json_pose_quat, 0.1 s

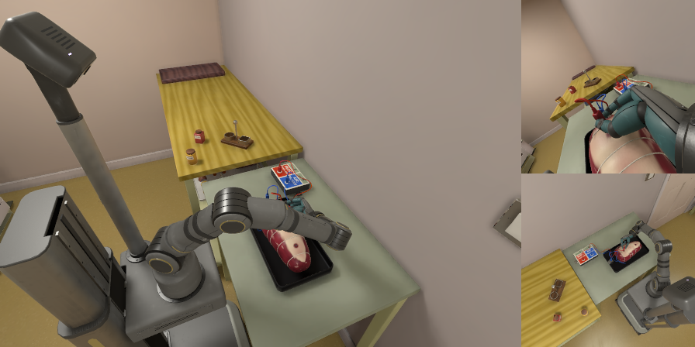R 432 45 144, -72 63 -29, 66 75 -3, 1, tips 16 29 104, 13 48 105, 6 38 53. Base. Camera 148 -495 772, 28 73 -63, 93 -37 -2
{"arm": {"position": [0.432, 0.045, 0.144], "rotation": [0.561, -0.293, -0.748, -0.200], "gripper": 0.001, "thumb": [0.016, 0.029, 0.104], "index": [0.013, 0.048, 0.105], "middle": [0.006, 0.038, 0.053]}, "base": [0.000, 0.000, 0.000]}

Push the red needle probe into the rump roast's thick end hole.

{"arm": {"position": [0.430, 0.045, 0.127], "rotation": [0.561, -0.295, -0.748, -0.198], "gripper": 0.000, "thumb": [0.015, 0.048, 0.096], "index": [0.017, 0.029, 0.096]}}
